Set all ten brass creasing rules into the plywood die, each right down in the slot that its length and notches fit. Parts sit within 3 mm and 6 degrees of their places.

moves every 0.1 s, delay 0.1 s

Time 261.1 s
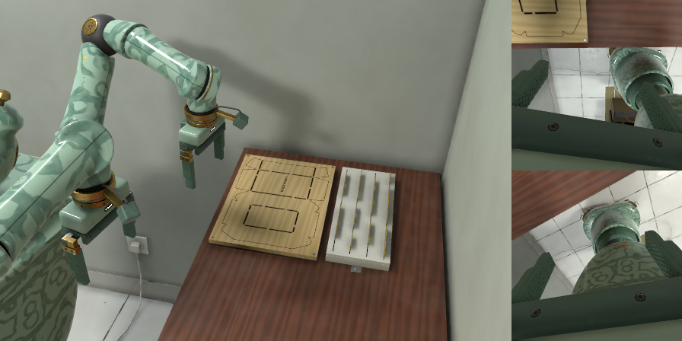C537 R439669416500600500454500411110e406626353 L473684498501600500454500411110e416625543

hold
R499498500 L499498500
R498494500e497493501 L499493500e498493499
R498488501e494486503 L499488501e497484499
R498482501500500499500e493481504 L498483501500500499500e496477498
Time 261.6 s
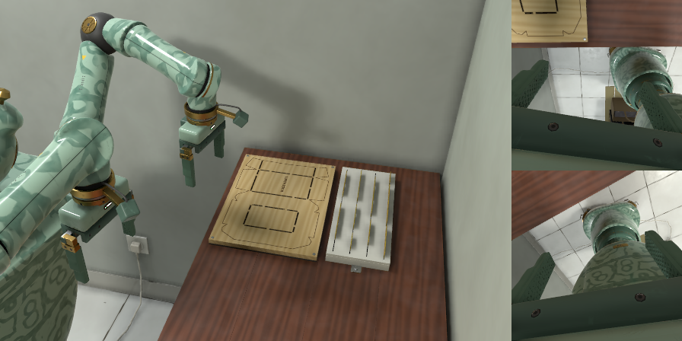C537 R439667416500600500454500411110e405625353 L473682497501600500454500411110e416624543

R498479501e492478504 L498479501e496474497
R499475500e491476505 L499474500e496472496
R500474500e491476506 L499474500e498475498
R500477500e493478505 L499477500e498476499
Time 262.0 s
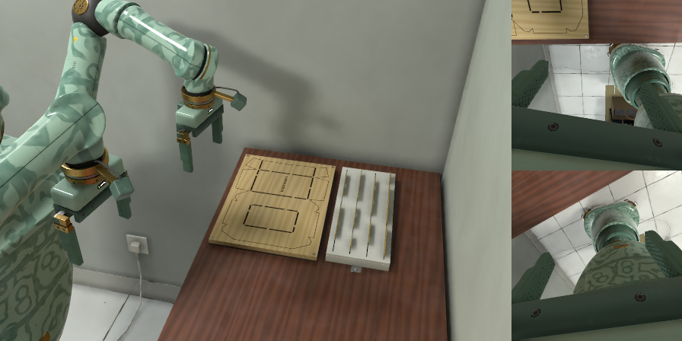C537 R439657416500600500454500411110e402615355 L473672498502600500454501411110e414612541

R500479500e494479504 L500480500e499476499
R499480500e494479504 L500480500e499476499
R499481500e495479504 L500480500e499477500
R500480500e495479504 L499480500e500478500
